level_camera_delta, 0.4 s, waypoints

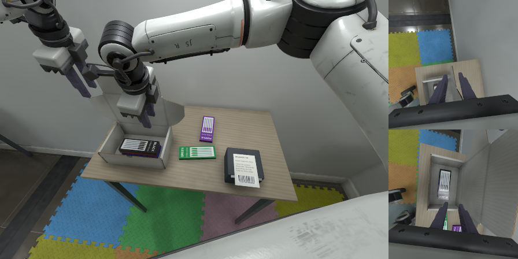R -149 354 342, -9 96 26, 16 -25 96, 34. L -356 296 426, -17 97 19, 11 -17 98, 34. Base. Head -14 50. Camera 548, 0 77 64, 100 0 0

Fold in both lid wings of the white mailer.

R560444526492501472500 L498503500 B500500500 E500500
